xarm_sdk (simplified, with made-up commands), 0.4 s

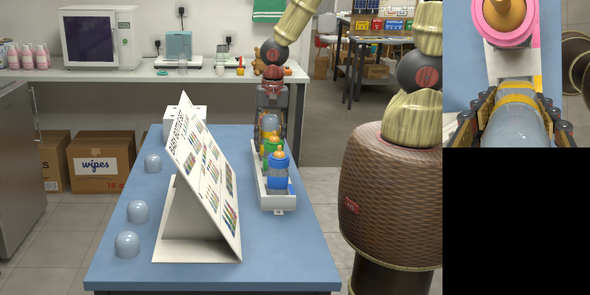R 366 -215 86, 1 0 -100, -93 38 -1, 53. Base. Camera 924 867 578, -32 -86 -39, -94 35 1
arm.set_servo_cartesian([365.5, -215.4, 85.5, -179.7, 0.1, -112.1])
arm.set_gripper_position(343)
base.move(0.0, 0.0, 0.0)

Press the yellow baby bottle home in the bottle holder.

arm.set_servo_cartesian([364.2, -213.6, 75.5, -179.7, 0.1, -110.2])
arm.set_gripper_position(257)
base.move(0.1, 0.0, 0.0)
